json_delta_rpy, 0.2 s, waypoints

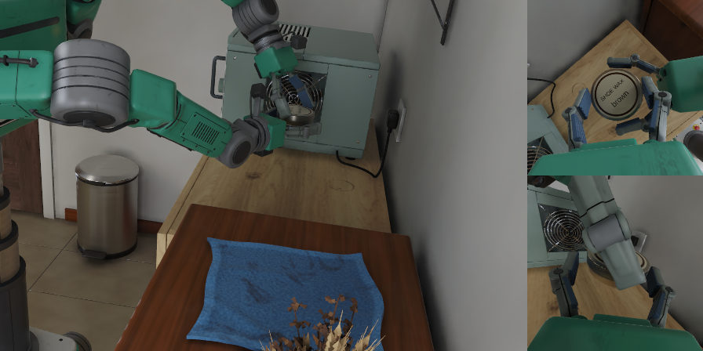R 574 280 188, 39 92 -1, 92 -39 1, 98. L 576 275 215, 56 -22 -80, -35 -94 0, 76. Camera 779 -889 592, -20 89 -41, 96 26 10

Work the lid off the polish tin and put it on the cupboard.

{"right": {"position": {"x": -0.1, "y": -0.1, "z": 0.2}, "grip": 0.51}, "left": {"position": {"x": -0.1, "y": 0.3, "z": 0.2}, "grip": 0.48}}
